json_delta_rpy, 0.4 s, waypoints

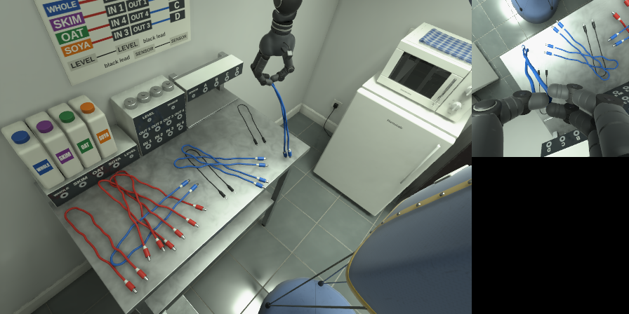R 717 -97 356, 0 0 -100, 43 90 0, 0, tips 0 -14 159, 15 5 161, -15 5 161. Base. Camera 218 534 898, 44 -46 -77, -63 -77 10

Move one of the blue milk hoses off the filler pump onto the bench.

{"arm": {"position": {"x": 61.2, "y": 43.0, "z": -86.3}, "rotation": {"roll": 0.3, "pitch": -0.5, "yaw": 0.2}, "thumb": {"thumb_x": 0.0, "thumb_y": 9.4, "thumb_z": -5.4}, "index": {"index_x": 0.0, "index_y": -8.4, "index_z": -5.8}, "middle": {"middle_x": 0.0, "middle_y": -8.2, "middle_z": -4.6}}}
